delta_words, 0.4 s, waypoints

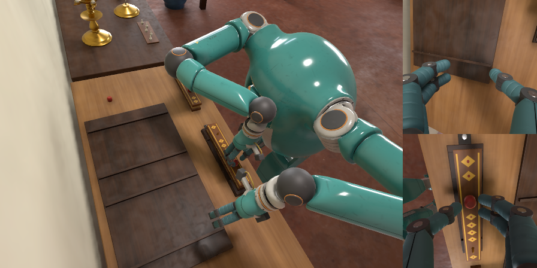R 198 706 436, -6 100 -3, -92 -7 -39, 24, tips 0 -21 145, 12 20 147, -12 20 146. L 135 644 225, -41 91 6, 82 34 46, 58, tips 0 38 145, 12 -37 146, -12 -37 146. Base. Camera 793, 9 80 60, 99 -11 0

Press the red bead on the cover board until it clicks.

R left 20 near 9 tipnear 1 tipleft 1 open 2t500498500i500501500m500501500 L right 0 open 1t500500500i500500500m500500500 B500500500
